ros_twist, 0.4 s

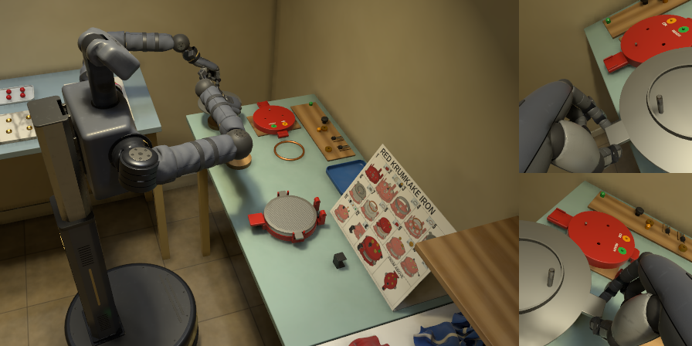R 527 189 106, 3 26 -97, 99 -11 0, 9, tips 15 30 124, 15 64 125, 6 45 63, -10 43 56, -22 42 51. L 550 405 107, -3 -26 -97, -99 11 0, 10, tips 15 -29 124, 15 -63 125, 7 -45 63, -10 -42 56, -22 -42 51. Base. Camera -171 -1340 1295, 36 66 -66, 89 -46 4

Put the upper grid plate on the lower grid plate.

right_twist: {linear: {x: 0.000, y: 0.000, z: 0.000}, angular: {x: 0.00, y: 0.00, z: 0.00}}
right_gripper: {position: 0.000}
right_thumb: {thumb_x: 0.000, thumb_y: 0.000, thumb_z: 0.000}
right_index: {index_x: 0.000, index_y: 0.000, index_z: 0.000}
right_middle: {middle_x: 0.000, middle_y: 0.000, middle_z: 0.000}
right_ring: {ring_x: 0.000, ring_y: 0.000, ring_z: 0.000}
right_little: {little_x: 0.000, little_y: 0.000, little_z: 0.000}
left_twist: {linear: {x: 0.000, y: 0.000, z: 0.000}, angular: {x: 0.00, y: 0.00, z: 0.00}}
left_gripper: {position: 0.000}
left_thumb: {thumb_x: 0.000, thumb_y: 0.000, thumb_z: 0.000}
left_index: {index_x: 0.000, index_y: 0.000, index_z: 0.000}
left_middle: {middle_x: 0.000, middle_y: 0.000, middle_z: 0.000}
left_ring: {ring_x: 0.000, ring_y: 0.000, ring_z: 0.000}
left_little: {little_x: 0.000, little_y: 0.000, little_z: 0.000}
cmd_vel: {linear: {x: 0.000, y: 0.000}, angular: {z: -0.047}}
